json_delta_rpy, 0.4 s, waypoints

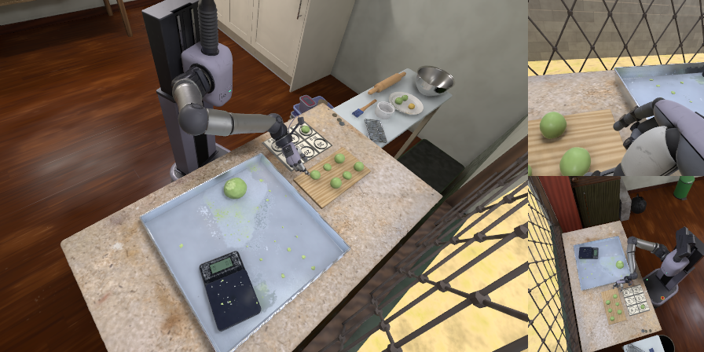R 579 -117 83, 60 40 -70, 55 -83 0, 38, tips 12 5 105, 12 74 105, 6 36 63, -8 34 56. Base. Camera 701 -772 863, -24 54 -81, 85 52 10

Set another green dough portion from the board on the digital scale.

{"arm": {"position": {"x": 36.3, "y": 23.0, "z": -50.9}, "thumb": {"thumb_x": 0.0, "thumb_y": 0.5, "thumb_z": 0.0}, "index": {"index_x": 0.0, "index_y": -1.5, "index_z": 0.0}, "middle": {"middle_x": 0.0, "middle_y": 0.0, "middle_z": 0.1}, "ring": {"ring_x": 0.0, "ring_y": 0.0, "ring_z": 0.1}}}
